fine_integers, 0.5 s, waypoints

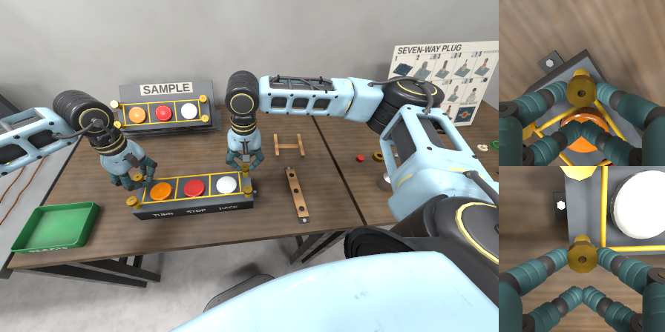R 432 -156 96, 0 0 -100, 33 95 0, 19, tips 18 -17 131, 19 18 131, -19 6 127, -19 -6 127. L 492 125 97, 0 0 -100, 62 -79 0, 19, tips 18 17 131, 19 -18 131, -19 -6 127, -19 6 127. Base. Camera 122 -31 529, 54 -24 -80, -41 -91 0
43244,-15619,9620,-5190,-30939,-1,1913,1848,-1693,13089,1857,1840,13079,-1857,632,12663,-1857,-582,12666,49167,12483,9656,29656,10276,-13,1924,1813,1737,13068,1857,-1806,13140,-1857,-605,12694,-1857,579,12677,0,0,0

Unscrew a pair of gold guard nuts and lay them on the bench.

42329,-13384,9674,15750,-27124,12,471,1849,-379,12597,1857,-53,12356,-1857,95,12435,-1857,21,12356,51495,11983,9701,16254,26821,-71,473,1832,624,12599,1857,295,12298,-1857,154,12345,-1857,-119,12340,-9,-4,-3
